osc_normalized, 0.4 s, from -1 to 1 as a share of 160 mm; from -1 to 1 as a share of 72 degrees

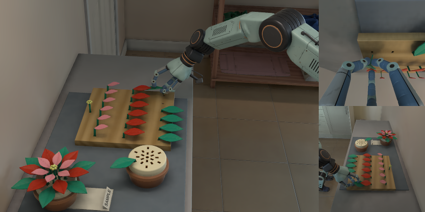R 586 -460 64, 56 0 -83, 42 86 28, 17, tips 0 -12 147, 5 3 146, -28 16 147. Base. Camera 514 913 976, 5 -81 -59, -100 -7 2

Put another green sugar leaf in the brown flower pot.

[0.007, 0.002, -0.003, 0.000, 0.000, 0.000, 0.81, 0.000, 0.000, 0.000, 0.000, 0.000, 0.000, 0.000, 0.000, 0.000, 0.000, 0.000, 0.000]
